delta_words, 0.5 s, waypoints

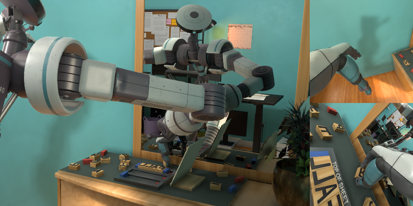R 74 606 1814, 20 97 10, -22 -5 97, 25, tips 21 25 153, 22 87 155, 9 54 93. L -597 164 1883, 0 100 0, -25 0 -97, 119, tips 22 14 152, 30 -130 154, 6 -130 154. Camera 649, 1 17 98, 100 -3 0

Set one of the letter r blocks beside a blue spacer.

R left 16 up 46 near 21 ccw 14 close 17t501519496i502482495m500500493 L right 0
